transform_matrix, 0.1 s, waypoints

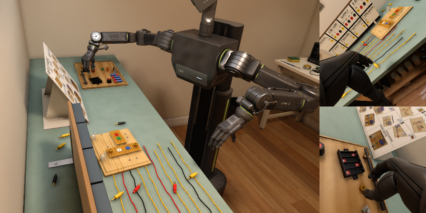R 288 -641 55, -1 0 -100, 94 35 0, 26, tips 13 20 104, 20 58 105, 5 59 105, -9 34 55, -18 33 50. L 378 360 117, 0 0 -100, -91 42 0, 81, tips 13 10 103, 18 -89 104, 3 -90 105, -11 -90 102, -24 -88 86. Base. Camera 1133 705 679, -66 -58 -48, -69 72 8
right matrix: -0.352 0.936 -0.005 0.288 0.936 0.352 0.000 -0.641 0.002 -0.005 -1.000 0.055; gripper: 0.026; thumb: 0.013 0.020 0.104; index: 0.020 0.058 0.105; middle: 0.005 0.059 0.105; ring: -0.009 0.034 0.055; little: -0.018 0.033 0.050
left matrix: -0.419 -0.908 -0.001 0.378 -0.908 0.419 0.002 0.360 -0.002 0.001 -1.000 0.117; gripper: 0.081; thumb: 0.013 0.010 0.103; index: 0.018 -0.089 0.104; middle: 0.003 -0.090 0.105; ring: -0.011 -0.090 0.102; little: -0.024 -0.088 0.086
base: 0.000 0.000 0.000

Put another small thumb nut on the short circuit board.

right matrix: -0.342 0.940 -0.004 0.289 0.940 0.342 0.005 -0.642 0.006 -0.002 -1.000 0.023; thumb: 0.012 0.019 0.105; middle: 0.005 0.059 0.106; little: -0.018 0.033 0.049
left matrix: -0.415 -0.910 -0.005 0.378 -0.910 0.415 0.003 0.361 -0.001 0.006 -1.000 0.116
